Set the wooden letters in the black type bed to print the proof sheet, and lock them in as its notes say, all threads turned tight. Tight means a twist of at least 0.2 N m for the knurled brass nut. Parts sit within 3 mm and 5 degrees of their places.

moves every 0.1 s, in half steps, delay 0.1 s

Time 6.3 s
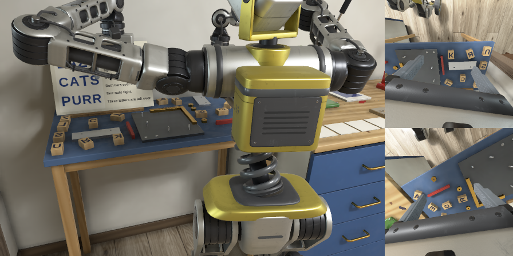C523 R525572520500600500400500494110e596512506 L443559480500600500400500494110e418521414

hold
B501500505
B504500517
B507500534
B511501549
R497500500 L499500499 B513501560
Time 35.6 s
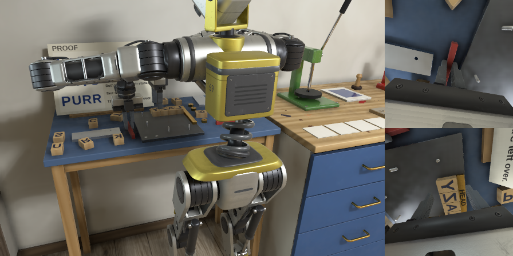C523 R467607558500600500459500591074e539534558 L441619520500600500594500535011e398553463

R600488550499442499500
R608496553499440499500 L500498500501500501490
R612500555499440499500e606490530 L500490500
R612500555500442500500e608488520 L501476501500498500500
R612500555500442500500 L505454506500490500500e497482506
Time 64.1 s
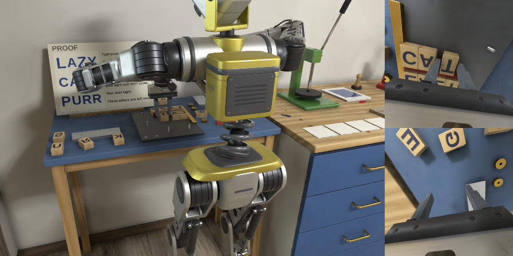C523 R538605592500600500403500477074e602533565 L472614542500600500405500468039e413565500

L501490499
L496482498
L480484493
L462492488
L450498484
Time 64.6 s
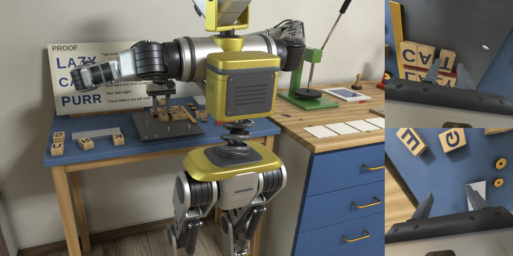C523 R538605592500600500403500477074e602533565 L468611540500600500405500469039e410563497

L446502482
L462510488
L485520495
L496522498
L500518500
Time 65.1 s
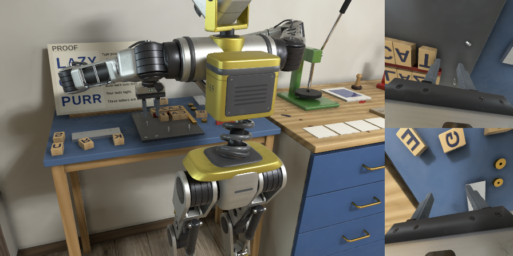C523 R538605592500600500403500477074e602533564 L460614538500600500405500469039e406563490

L506510503
L514504503
L518500505
L518500505
L513500505
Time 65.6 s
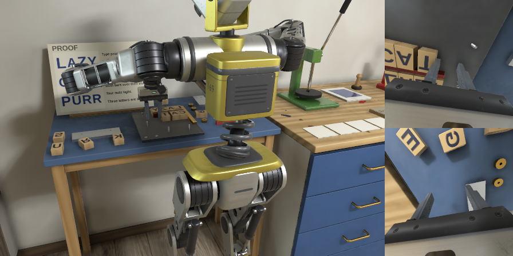C523 R538605592500600500403500477074e602533564 L463616539500600500405500469039e408565492

L508500503
hold
hold
L499498499
L496496498
L497486500
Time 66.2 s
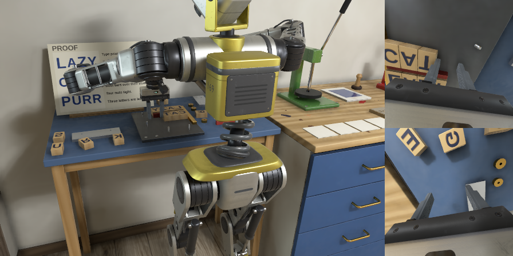C523 R538605592500600500403500477074e602533565 L464615539500600500405500469039e408565493

L497476500
L490462495500494500500
L478456488500486500500e484470485
L453468475500470500500
L429486464500456500500
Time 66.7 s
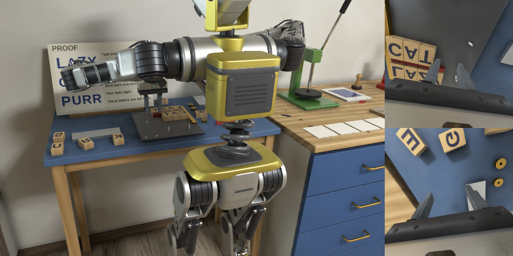C523 R538605592500600500403500477074e602533564 L461607537500600500407500462039e405559489

L409498453500448500500
L396502446500446500500
L392504444500446500500
L392504444499448501500
L392504444499446501500
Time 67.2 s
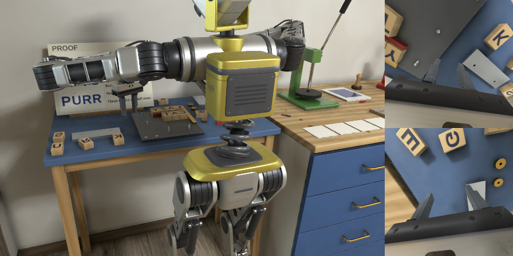C523 R537605592500600500403500477074e602533564 L435607524500600501436500423039e397551459

L392504444500446500500
L389504444500446500500
L391504443500446500500
L392506444500446500500
L393506446500448500500
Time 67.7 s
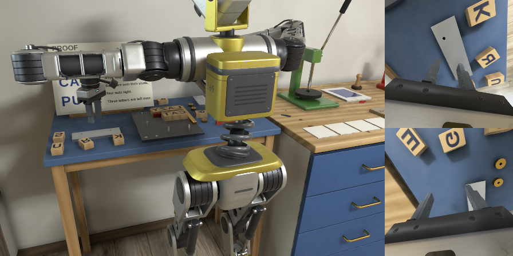C523 R538605592500600500403500477074e602533564 L405608509500600500481500402039e401538437

L399504449499448501500
L411504454499450501500
L436502466500460500500
L459502478500474500500
L481502491500486500500
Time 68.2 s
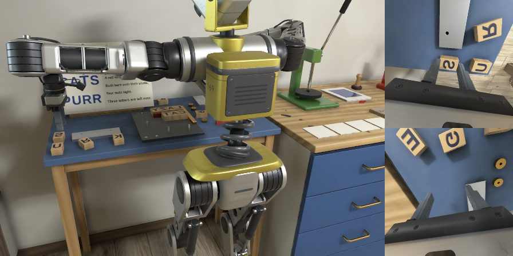C523 R538605592500600500403500477074e602533564 L383609497501600500524500403039e404534431

Le500506497
hold
hold
hold
L501504501499500501527
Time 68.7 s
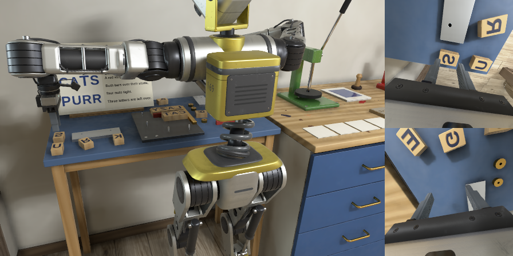C523 R538605592500600500403500477074e602533565 L381609496500600500528500404039e404535431

L501510501
L501524501
L500532503
L499528501
L500520500
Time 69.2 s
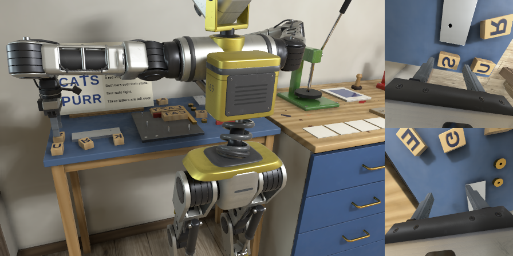C523 R538605592500600500403500477074e602533565 L382614497500600499528499404066e403536432

hold
hold
hold
L500500500503502500477
hold
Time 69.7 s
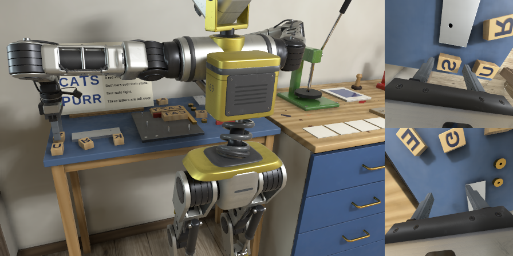C523 R538605592500600500403500477074e602533565 L382616497500600500528500404063e403536432

L500500500500500500500
hold
L500494500
L500482500500500500490
L504464502500506500500
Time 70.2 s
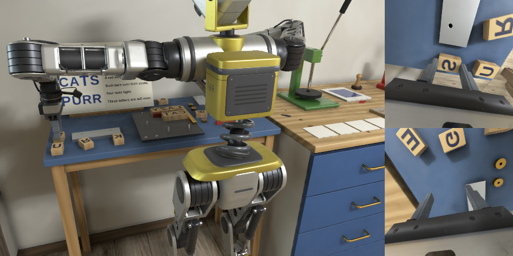C523 R537605592500600500403500477074e602533565 L382615497500600500527500404049e403536432

L511446506500518500500
L532444517500542500500
L561456531500574500500
L584474542500596500500
L601490551499606499500
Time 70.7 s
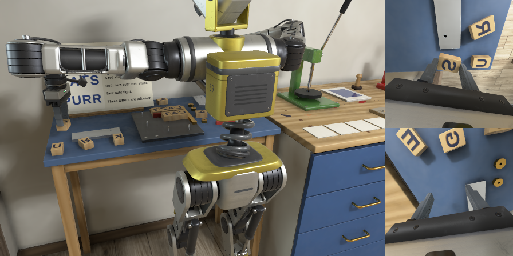C523 R538605592500600500403500477074e602533565 L391603502499600501486500401049e403535432

L611500556499608499500
L615504558500610500500
L614504556500610500500
L614504556500610500500
L612504557500610500500e492548607
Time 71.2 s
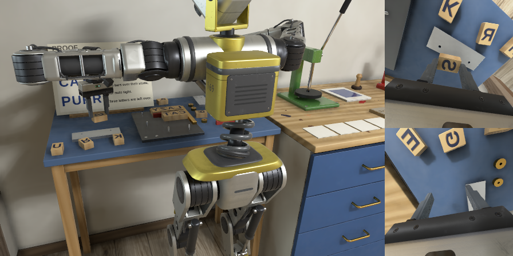C523 R538605592500600500403500477074e602533565 L421603516500600500408500460049e398547451

L613504559500610500500
L612502557501608499500
L615504555500608497500
L609504554500610500500
L601504551500608500500e542518614
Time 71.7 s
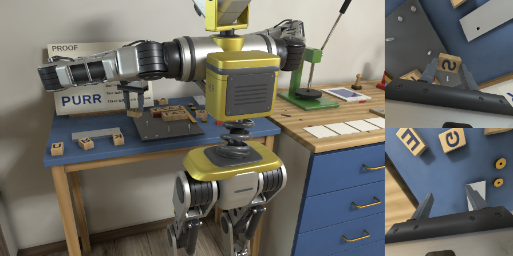C523 R537605592500600500403500477074e602532565 L451604532500600500418500557049e403559483

L582502539500594500500e540508588
L554500526501568499500
L529500514501540499500
L511500506
L501500501500504500500
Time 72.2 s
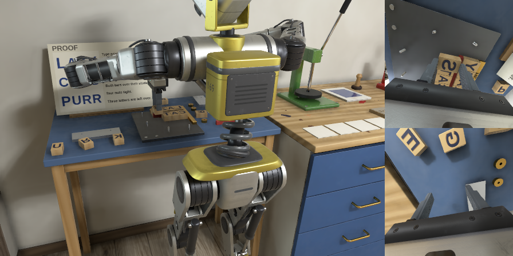C523 R538605592500600500403500477074e602532565 L467605539500600500469500595049e409560497

L500500500
hold
hold
hold
L500506500
L500514500
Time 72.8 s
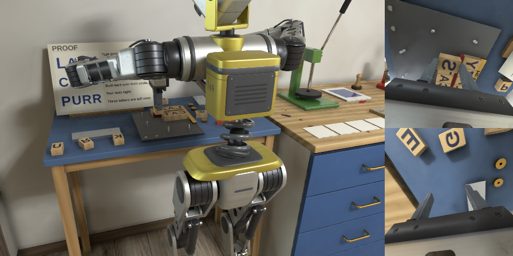C523 R538605592500600500403500477074e602532565 L467605540500600500469500595049e409560497

L500524500
L500534500
L499534501
L500526503
L503514503
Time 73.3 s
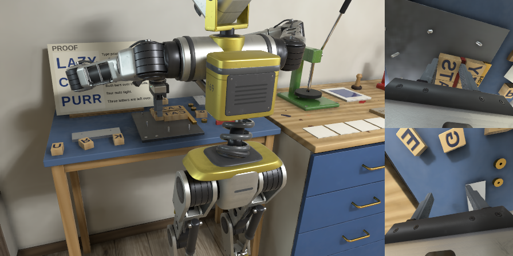C523 R538605592500600500403500477074e602532565 L467613540500600500469500595049e410563496

L503504503
L501500504
hold
L501500501
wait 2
L501500501500500500510
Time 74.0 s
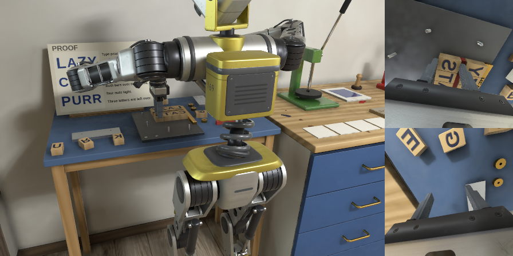C523 R537605592500600500403500477074e602532565 L467613540500600500469500595049e410564497

L501500501500500500504
L500502503
L499500501
L500488497
L504476499
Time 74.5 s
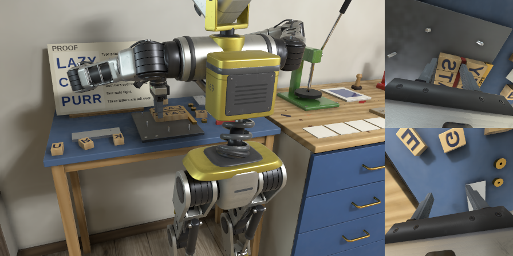C523 R538605592500600500403500477074e602532565 L467613540500600500469500595053e410563497

L521468500
L543468499
L572480499
L599494499
L615502498e576504580
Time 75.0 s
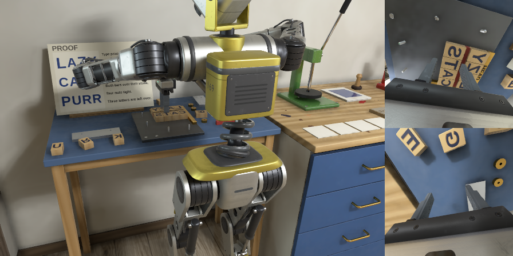C523 R537605592500600500403500477074e602532565 L479606540500600500469500595053e419564508

L620504498e581488580
L620506498e590492572
L620506498e602504561
L623508498e610510552
L620508498501498499500
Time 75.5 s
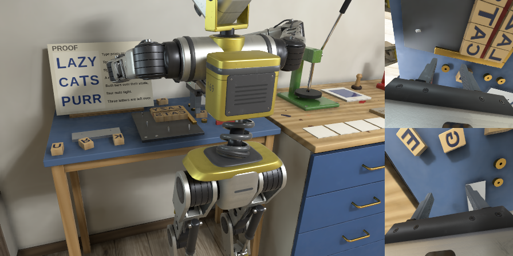C523 R537605592500600500403500477074e602533565 L511608540499600500469500595053e445563527

L612506498
L599506499
L572504499
L544502501
L520500501
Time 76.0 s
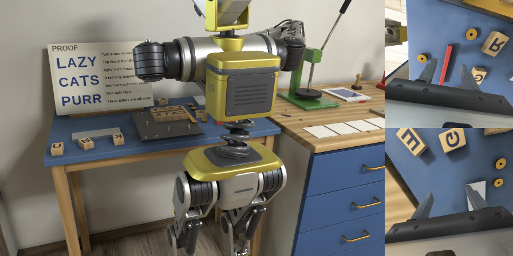C523 R538605592500600500403500477074e602533564 L537609539499600500469500595053e466564532

hold
hold
hold
L500502500500500500475
L500504500
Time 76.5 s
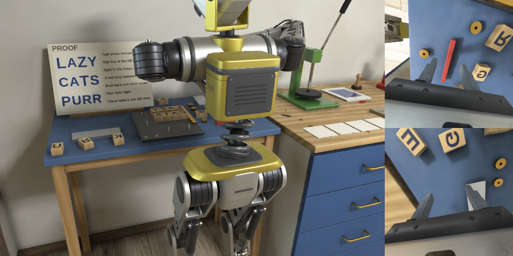C523 R537605592500600500403500477074e602533565 L538609539500600500468500595044e467564532

L500514500
L500524500
L500536500
L500540500
L500534500
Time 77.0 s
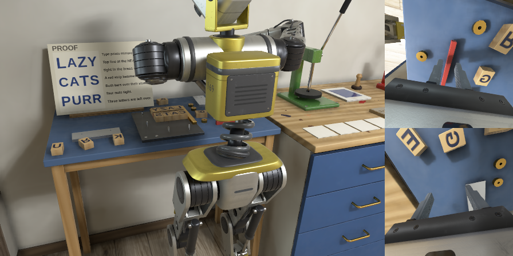C523 R538605592500600500403500477074e602533564 L538616539500600500468500595028e467567530

L500520500
L500510500
hold
hold
hold
L500498500500500500480
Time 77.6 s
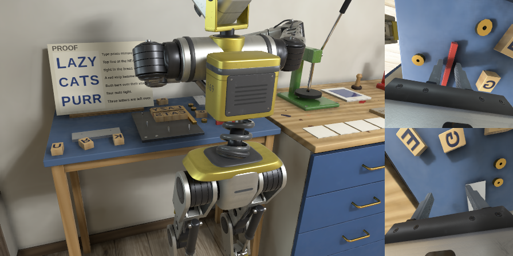C523 R538605592500600500403500477074e602533564 L538619539500600500468500595028e467569530

hold
L500500500
hold
L500494500
L500482500
L497464500500500500490
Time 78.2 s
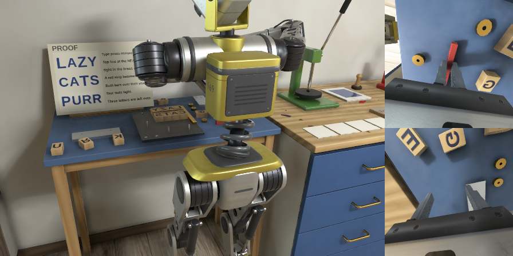C523 R538605592500600500403500477074e602533565 L538618539500600500468500595011e467568530

L489446499
L468444497
L441458492e442460504
L415476491e415460496
L400490488e399476481
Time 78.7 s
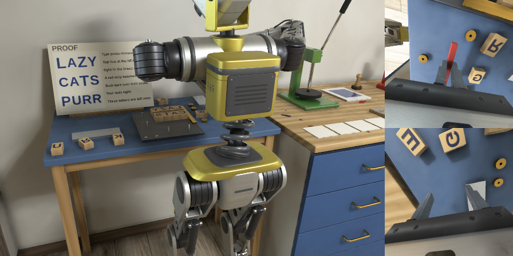C523 R538605592500600500403500477074e602533565 L529606538500600501468499595011e455560531

L390502487
L386506485
L386506485
L389506485499502501500
L393506487
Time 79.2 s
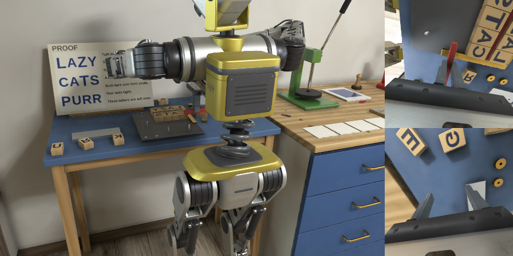C523 R538605592500600500403500477074e602533564 L500607535500600501469499595011e427559518

L400506488
L420504489
L447504492
L470502497
hold
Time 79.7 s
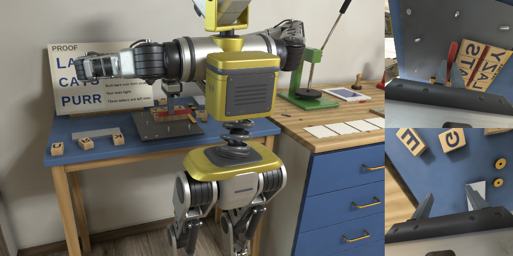C523 R537605592500600500403500477074e602533564 L479608532500600500469500595011e412557503

hold
hold
hold
L500502500
L500508500
L500518500
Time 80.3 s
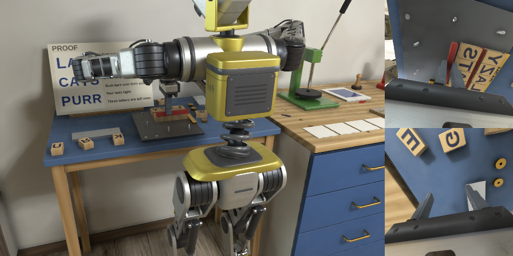C523 R538605592500600500403500477074e602533565 L478608532500600500469500595011e412557503

L500530500
L500536500
L503530500
L503520500
L504510502
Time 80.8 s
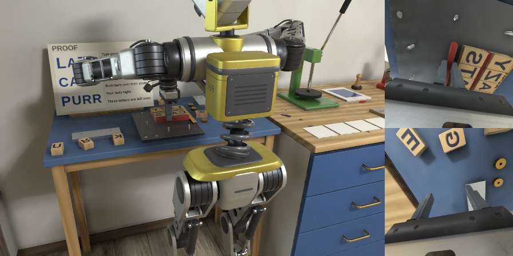C523 R537605592500600500403500477074e602533565 L478616532500600500469500595011e413561502

hold
hold
L501502501499500499510
L501502501499500499506
hold
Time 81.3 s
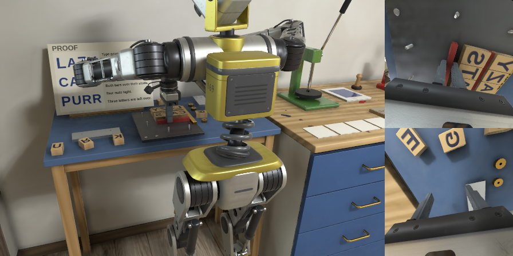C523 R538605592500600500403500477074e602533565 L479616532500600500469501595019e413561502

L500498500
L499488499
L500480497
L507480493
L518486487
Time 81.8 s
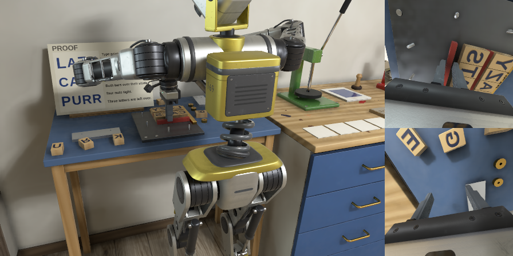C523 R538605592500600500403500477074e602533565 L479614532500600500469500595017e413560503

L528494477
L531500472
L522512480
L509522492
L501522499
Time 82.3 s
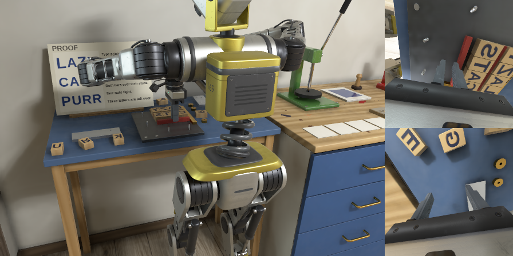C523 R538605592500600500403500477074e602533565 L485614527500600500469500595017e416563506

L500518500
L498510507
L497504514
L495500518
L494498517
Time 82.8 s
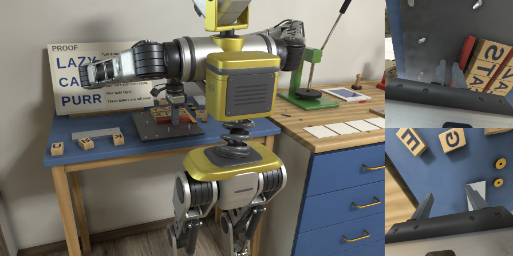C523 R538605592500600500403500477074e602533565 L485617529500600500469500595017e416564505

L494498514
L497500508
L500500506
L500500503
hold
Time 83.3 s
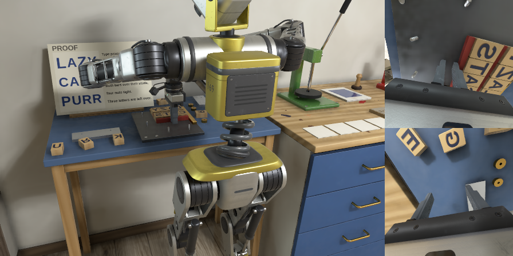C523 R538605592500600500403500477074e602533564 L484617531500600499469501595016e416563506

hold
L501500499
L502496496
L502486496
L500474500501498501500
L498460504500492500500e500476508
L498452510500482500500e499468511
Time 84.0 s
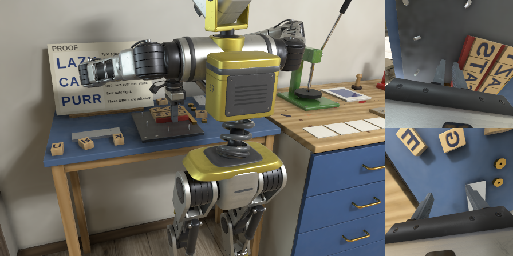C523 R538605592500600500403500477074e602533565 L484613531500600500468500595017e416560507

L495462527500454500500e504482510
L491478546500426500500e507494510
R500500500 L486494564500406500500
L484500577500398500500
L482502581500396500500
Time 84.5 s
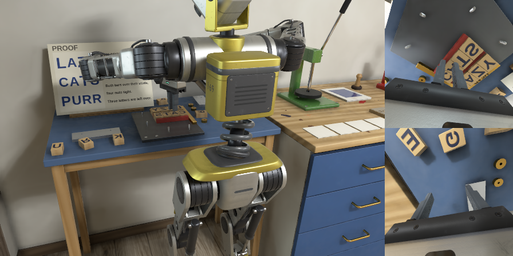C523 R538605592500600500403500477074e602533564 L481606542500600500420500560017e418558510

L482504581500396500500
L482504581500394500500
L484506583500394500500
L482504584501396501500e530498527
L482504584501396501500e534496528
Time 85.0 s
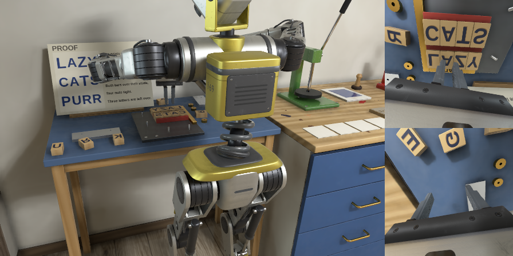C523 R538605592500600500403500477074e602533564 L477607564500600499405500467017e425560516

L482502584503396500500e537496529
L484504583503396500500e542496532
L482504584501396501500
L482504581501396501500
L484504577501396501500
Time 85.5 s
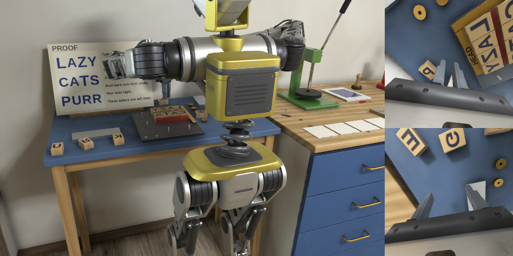C523 R538605592500600500403500477074e602533564 L472608586500600499474499404017e438559525

L487504569503400500500
L491502552503422500500
L493500531501448501500
L496498517501474501500
hold
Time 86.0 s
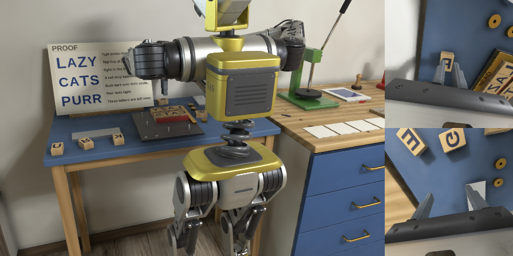C523 R538605592500600500403500477074e602533564 L469609600500600499543499410017e450556531

hold
hold
L500502500501502501533
hold
L500500500500500500500
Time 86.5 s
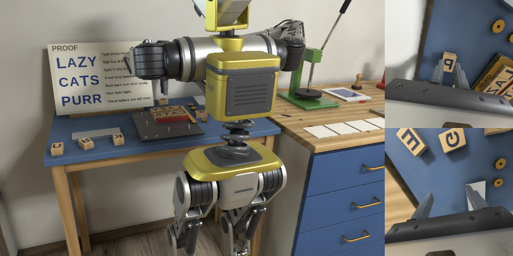C523 R538605592500600500403500477074e602533564 L469609600500600500543500410050e450556531

hold
L500500500
L500506500
L500516500
L500528500
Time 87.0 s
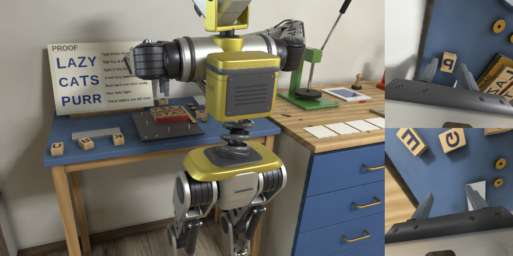C523 R538605592500600500403500477074e602533564 L469611600500600500543500410050e451557531

L500534500
L500530500
L501522499
hold
hold
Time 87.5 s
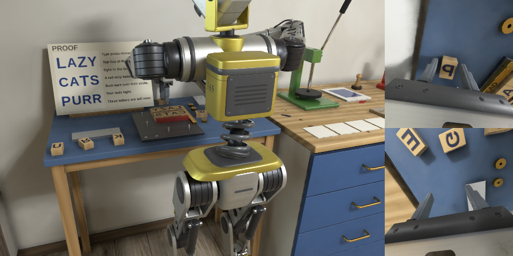C523 R538605592500600500403500477074e602533564 L469617600500600500543500410050e452560530

hold
L499500501500500500477
hold
L500500500
hold
